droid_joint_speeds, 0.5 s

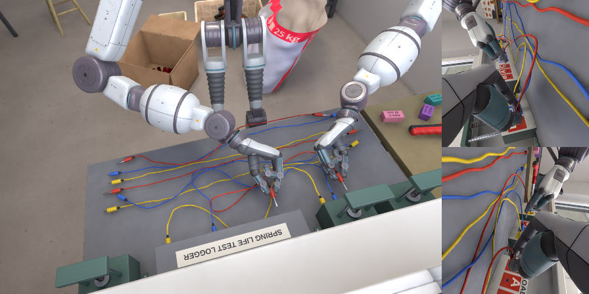R joints 44 37 -70 109 1 -24 -28, 607 53 64, 86 12 -50, -14 99 0, 0, tips 20 43 153, 25 71 155, 9 56 79. L joints 27 66 -58 116 -50 -21 35, 574 271 61, 85 17 -49, -23 97 -6, 0, tips 20 -44 153, 25 -71 155, 9 -56 78. Torso joints 530. Camera 966 -82 828, -57 -1 -82, 6 100 -6

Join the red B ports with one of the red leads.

[0.08, -0.10, -0.05, -0.15, 0.05, 0.05, -0.03, 1.00, 0.003, -0.007, 0.003, -0.001, 0.008, 0.003, 0.000, 0.000, 0.000, 0.03, -0.05, 0.04, -0.11, -0.05, 0.16, 0.04, 1.00, -0.001, 0.014, 0.005, -0.003, -0.015, 0.006, 0.000, 0.000, 0.000, 0.000]
